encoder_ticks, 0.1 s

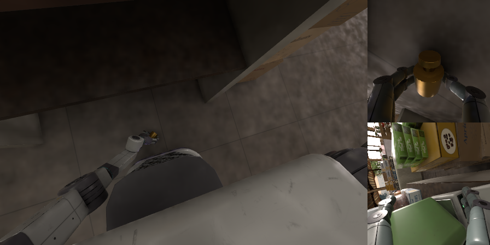R joints 164 81 -62 97 -100 108 19, 541 -506 1178, 81 -17 -56, -54 12 -83, 126, tips 0 -75 145, 12 74 147, -12 74 147. L joints 38 2 -78 19 -47 10 -14, 370 27 27, 9 -42 -90, 79 58 -19, 44, tips 0 30 145, 12 -30 146, -12 -32 146. Torso joints 9. Camera 326 -25 1062, 8 -19 -98, -27 -95 16
3910,2967,1338,3146,905,3272,2270,126,0,-75,145,12,74,147,-12,74,147,2483,2070,1164,2267,1511,2161,1891,44,0,30,145,12,-30,146,-12,-32,146,9

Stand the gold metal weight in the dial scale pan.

3909,2968,1337,3147,905,3271,2270,126,0,-76,145,12,74,147,-12,73,147,2485,2079,1151,2281,1503,2157,1913,29,0,-3,131,12,-3,137,-12,-3,137,9
